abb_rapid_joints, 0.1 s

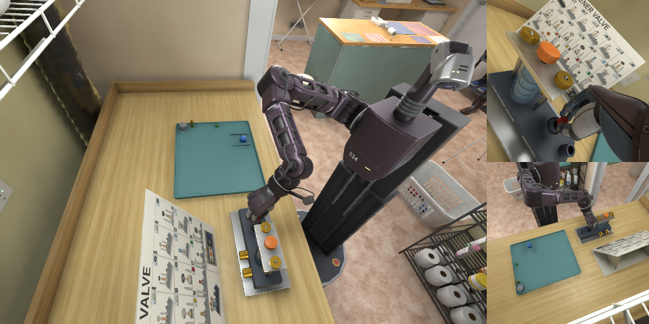R joints 113 24 -115 107 67 -68 94, 532 -24 107, 1 0 -100, 100 -7 1, 10, tips 13 27 105, 20 49 105, 5 50 106, -8 36 48, -18 35 44. Torso joints 752. Base. Camera 784 187 723, -41 -51 -76, -84 54 9
MoveAbsJ [113.4,23.8,-114.9,106.9,67.1,-68.1,93.9], vmax, fine, tool0;
g_MoveTo 9.5;
Set_thumb [12.7,27.3,104.5];
Set_index [19.6,49.1,105.1];
Set_middle [5.2,49.7,105.6];
Set_ring [-8.3,35.9,48.4];
Set_little [-17.8,35.0,43.9];
Set_torso [752.0];
Set_base [0.0,0.0,0.0];

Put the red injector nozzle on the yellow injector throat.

MoveAbsJ [112.8,23.8,-115.1,107.0,66.5,-67.9,94.2], vmax, fine, tool0;
g_MoveTo 0.0;
Set_thumb [12.7,34.5,102.5];
Set_index [19.8,46.5,105.1];
Set_middle [4.8,44.0,103.0];
Set_ring [-8.4,36.0,47.7];
Set_little [-17.5,35.0,44.1];
Set_base [0.1,0.1,0.0];
